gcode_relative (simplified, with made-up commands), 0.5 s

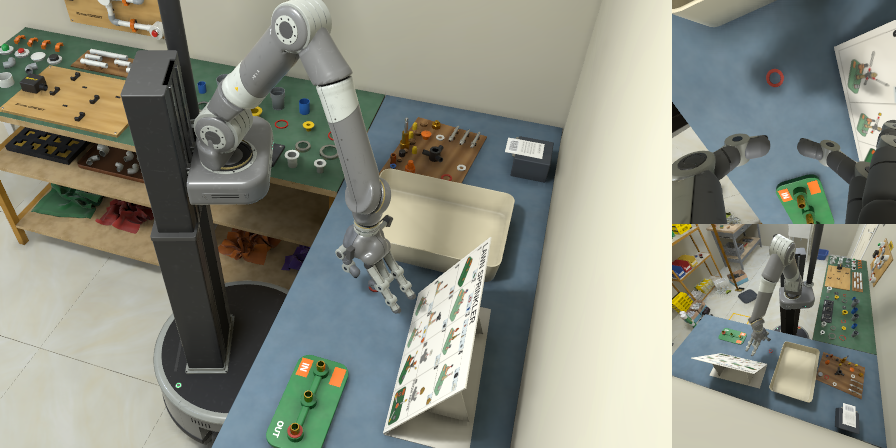R 410 -274 109, -1 -5 -100, 75 -67 3, 32, tips 0 -29 158, 30 123 158, 0 26 160, -30 124 157. Base. Camera 337 -1371 1413, 0 70 -71, 100 -1 0

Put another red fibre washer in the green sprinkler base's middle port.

G91 G1 X29.9 Y56.1 Z-60.0 A-1.4 B1.4 C-43.6 S32.4
M100 (thumb) 0.0 0.8 -1.0
